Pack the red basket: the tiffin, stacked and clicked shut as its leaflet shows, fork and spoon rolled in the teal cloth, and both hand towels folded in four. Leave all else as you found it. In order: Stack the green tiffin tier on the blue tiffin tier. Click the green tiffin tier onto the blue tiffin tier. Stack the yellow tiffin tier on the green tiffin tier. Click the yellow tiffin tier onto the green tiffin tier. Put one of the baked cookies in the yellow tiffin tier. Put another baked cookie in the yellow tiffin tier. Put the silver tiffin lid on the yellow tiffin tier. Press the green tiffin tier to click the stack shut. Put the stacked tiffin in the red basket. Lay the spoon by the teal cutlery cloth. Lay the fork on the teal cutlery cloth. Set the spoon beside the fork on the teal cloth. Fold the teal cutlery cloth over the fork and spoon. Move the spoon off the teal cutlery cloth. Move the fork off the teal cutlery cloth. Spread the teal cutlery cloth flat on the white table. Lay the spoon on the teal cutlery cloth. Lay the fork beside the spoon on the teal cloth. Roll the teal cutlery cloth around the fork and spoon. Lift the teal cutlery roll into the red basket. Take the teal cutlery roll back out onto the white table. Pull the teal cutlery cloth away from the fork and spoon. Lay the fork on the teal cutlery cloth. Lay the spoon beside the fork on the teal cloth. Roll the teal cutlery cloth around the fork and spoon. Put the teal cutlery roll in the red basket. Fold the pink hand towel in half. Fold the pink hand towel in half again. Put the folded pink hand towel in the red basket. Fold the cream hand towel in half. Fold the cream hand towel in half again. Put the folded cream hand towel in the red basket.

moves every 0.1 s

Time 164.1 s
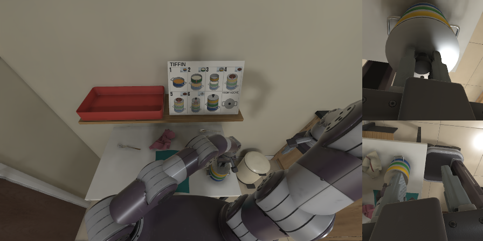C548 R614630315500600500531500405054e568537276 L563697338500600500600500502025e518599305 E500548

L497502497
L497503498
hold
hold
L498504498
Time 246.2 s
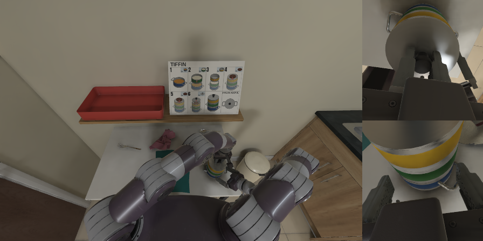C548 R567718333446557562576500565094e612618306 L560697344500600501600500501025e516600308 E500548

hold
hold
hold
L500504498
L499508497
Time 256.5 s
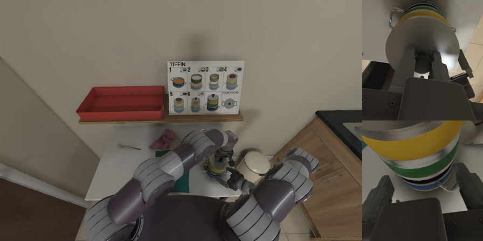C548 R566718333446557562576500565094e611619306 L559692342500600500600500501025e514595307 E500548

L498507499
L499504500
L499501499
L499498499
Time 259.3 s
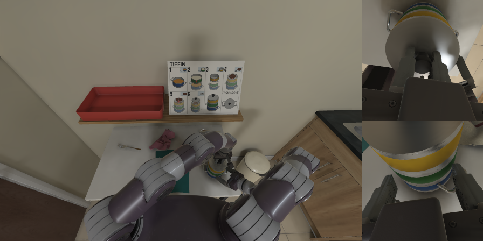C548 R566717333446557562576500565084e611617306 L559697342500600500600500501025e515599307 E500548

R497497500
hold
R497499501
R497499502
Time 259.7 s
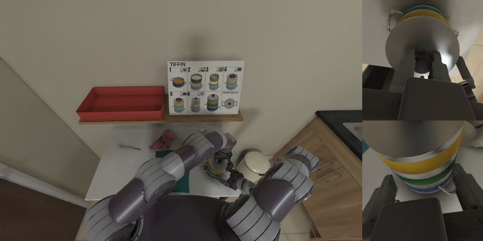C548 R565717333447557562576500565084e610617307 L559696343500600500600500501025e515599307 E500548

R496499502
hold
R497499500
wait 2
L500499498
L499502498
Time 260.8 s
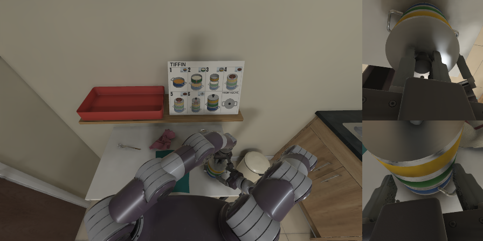C548 R566717335447557562576500565084e610617308 L560697343500600500600500501025e515600308 E500548

L498509498
L498509498
hold
L498510497
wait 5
L498509497
hold
L498510497
hold
hold
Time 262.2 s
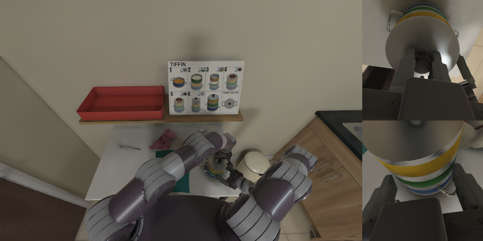C548 R566717335447557562576500565084e610617308 L560697343500600501600500501025e515600308 E500548

R499499498500499500503
R501499496500499500506
R502499495
R503499495501500500504
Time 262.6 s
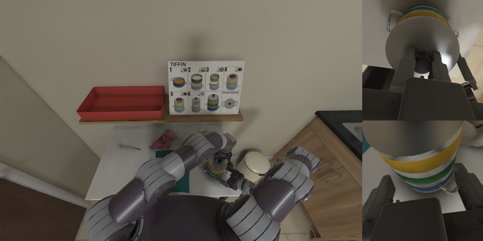C548 R566717333446557562576500565090e611617307 L560697343500600501600500501025e516600308 E500548

R503500496
R503500496
hold
hold
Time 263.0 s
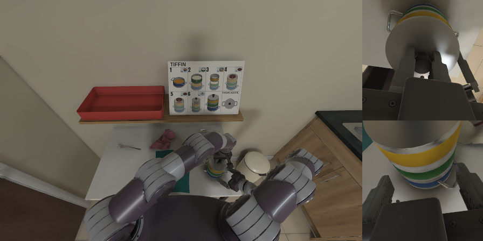C548 R567717332447557563576500565094e613617305 L560697343500600501600500501025e516600308 E500548

hold
L498508498
L499506498
L500504498
L500502498
R500499499
L500502498
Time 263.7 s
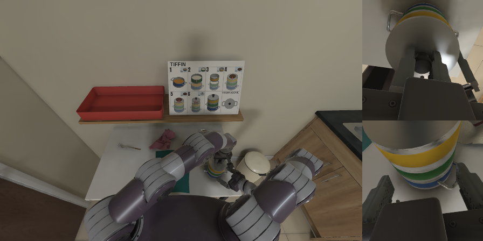C548 R567717332447557562576500565094e613617304 L560697343500600500600500501025e515600307 E500548

hold
hold
hold
L499502498499504500500
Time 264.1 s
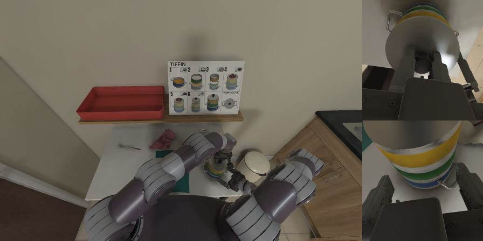C548 R567717332447557562576500565094e613617304 L560697343500600500600500501025e515600308 E500548

L499502498499508500500
L499502498500510500500
L498502498500510500500
L498502498500510500500
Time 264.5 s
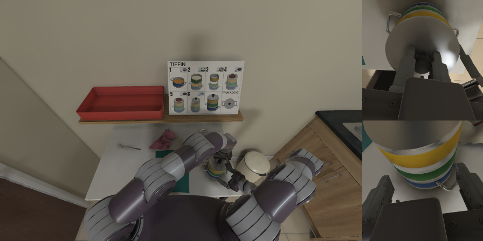C548 R567717332446557562576500565094e612617304 L560697343500600500599500488025e515600308 E500548

L498502499500510500500
L498502499500510500500
L498502499500510500500
L498502498500511500500
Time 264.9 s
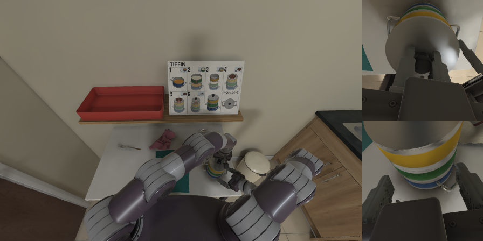C548 R567717332447557562576500565094e612617304 L560697343500600500597500474025e515600308 E500548

L498502498500511500500
L498502498500510501500
L498502499499510501500
L497502499499510500500
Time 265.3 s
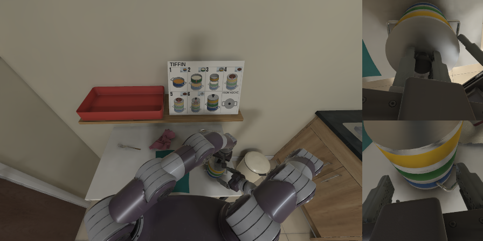C548 R567717332447557562576500565094e612617304 L560697343500600500593500463025e515600308 E500548

L497502498500510500500
L498502498500510500500
L498502498500511500500
L498502499500510500500
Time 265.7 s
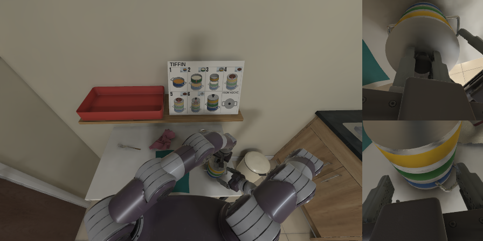C548 R567717332447557562576500565094e612617304 L560697343500600500587500450025e515600308 E500548

L498502499500510500500
hold
hold
hold
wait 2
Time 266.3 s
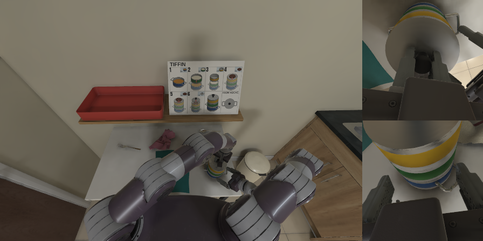C548 R567717332447557562576500565094e612617304 L560697343500600500582500443025e515600308 E500548

R499500497500502499494 L498501498500504500500
R499501495500504499483 L499500498500507500500
R499502492500507500500 L499499499500510500500
R499503490500509500488 L499499499500513501500
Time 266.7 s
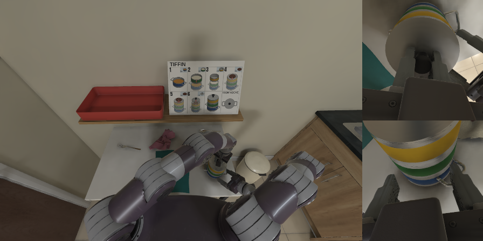C548 R567718329451557566581500559065e613619302 L560697343500600500576500435025e515600307 E500548

R499503490499509500500 L498498499500514501500
R498503492499509500492 L498497498500514500500
R497503495500509500500 L499497499500513500500
R496504497500509500495 L499496499500513500500
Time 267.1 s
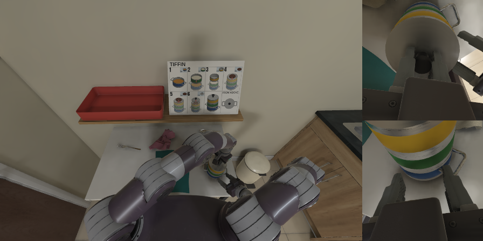C548 R567719327459558571587500550057e614623298 L559697342500600500563500422025e515600307 E500548

R496503498500509500500 L499496499500513500500
R496503499500508500495 L499496499500514500500
R495503499500508499500 L499498499500514500500
R494503499500508499495 L499497499500513500500
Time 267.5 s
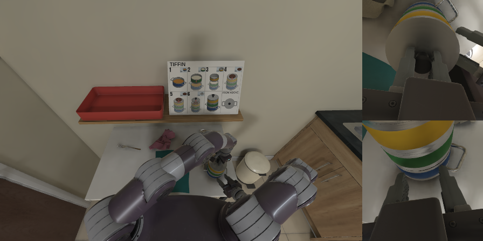C548 R565721326469558575593500537042e611627299 L559696342500600500544500410025e515599307 E500548

R493502499500508500500 L499497499500513500500
R493502499500507500500 L499497499500513500500
R495502499501506500500 L499497499500511500500
R496501499501504500500 L499497499500507500500
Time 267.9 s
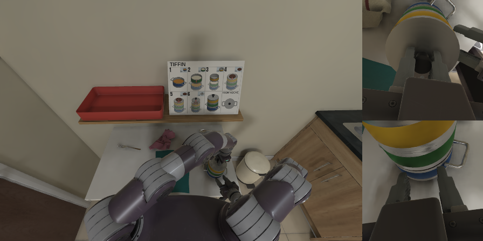C548 R563722326476558578596500529042e608631302 L560696342500600500528500404025e515599307 E500548

R497500499 L499497499500504500500
R498499499500501500497
R499499499500501499497
hold
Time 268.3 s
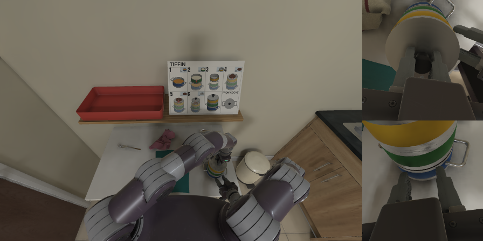C548 R562722326478558579596499527039e606632303 L560696342500600500526500403025e515599307 E500548

R499499499500500500500
hold
hold
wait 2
R498498499
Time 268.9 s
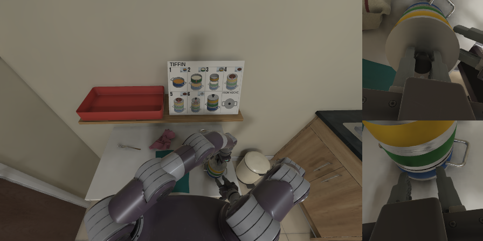C548 R562722326478558579596500527039e606632303 L560696342500600500526500403025e515599307 E500548

hold
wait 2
R499499500
R499499501
R498499502
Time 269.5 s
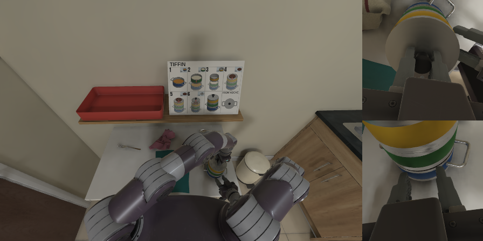C548 R562722326478558579596500527039e606632303 L560696342500600500526500403025e515599307 E500548

R498499502
R498499502
R499499502
R499499502
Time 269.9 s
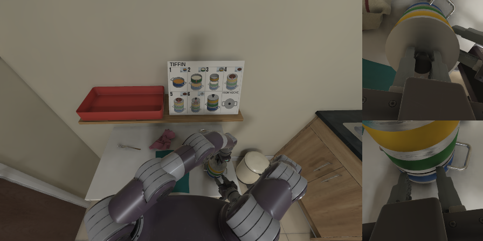C548 R562722328478558579596500527039e604632305 L560696342500600500526500403025e515599307 E500548

R498499502
hold
L499498498
R498499500
hold
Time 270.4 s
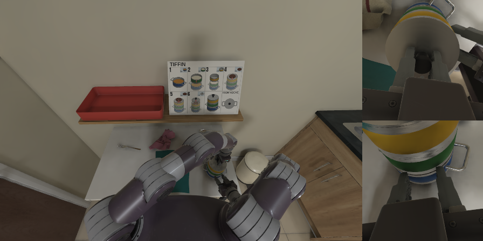C548 R562722328478558579596500527039e603632306 L559696343499600501526501403025e515599307 E500548

hold
R498499501
hold
R498499502
R498499502
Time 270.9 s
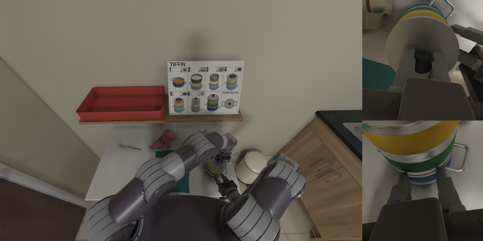C548 R562722329478558579596500527039e603632307 L559696343499600501526501403025e515599307 E500548

hold
hold
hold
R498499501
R498499502
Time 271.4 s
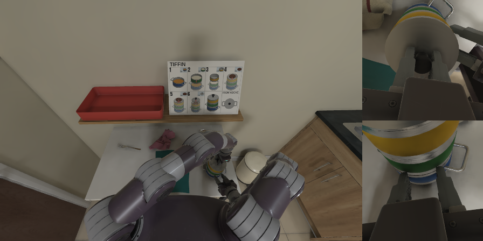C548 R561722329478558579596500527039e602632308 L559696343499600501526501403025e515599307 E500548

R498499502
R498499502
hold
hold
hold
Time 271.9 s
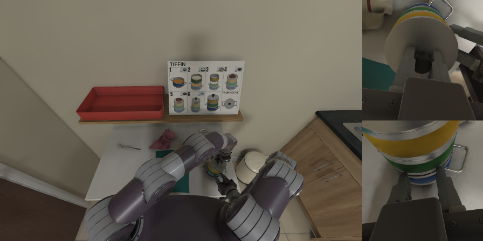C548 R561722330478558579596500527039e602631309 L559696343499600501526502403025e515599307 E500548

R498499502
hold
R498499503
hold
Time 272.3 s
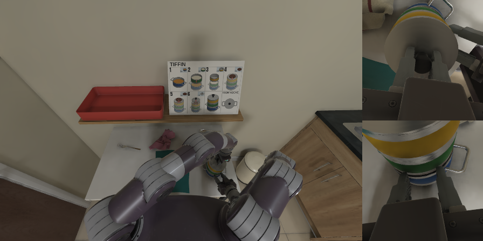C548 R561722330478558579596500527039e601631310 L559696343499600502526502403025e515599307 E500548

hold
R499499502
hold
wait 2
L500499496496499499500
